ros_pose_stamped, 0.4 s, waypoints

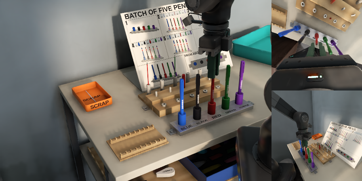R 240 -220 153, 0 0 -100, -39 -92 0, 15. Camera 257 629 550, 22 -85 -47, -97 -21 -7
pose: {position: {x: 0.2400, y: -0.2203, z: 0.1530}, orientation: {x: -0.980, y: 0.201, z: 0.002, w: 0.002}}
gripper: {position: 0.0152}

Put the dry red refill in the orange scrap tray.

pose: {position: {x: 0.2401, y: -0.2205, z: 0.1495}, orientation: {x: -0.980, y: 0.200, z: -0.002, w: 0.002}}
gripper: {position: 0.0002}
